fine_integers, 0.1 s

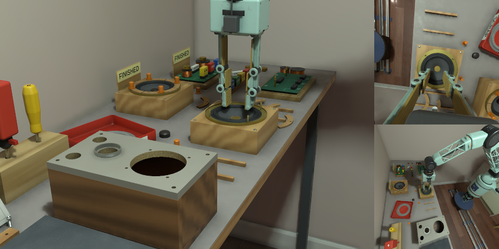R 989 -15 950, 0 0 -100, 100 0 0, 46. Camera 614 1003 1316, 42 -83 -38, -90 -45 -2
98883,-1473,95025,-22233,-22146,16,4629

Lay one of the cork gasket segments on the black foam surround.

98490,-5189,96325,-22222,-22115,15,2823
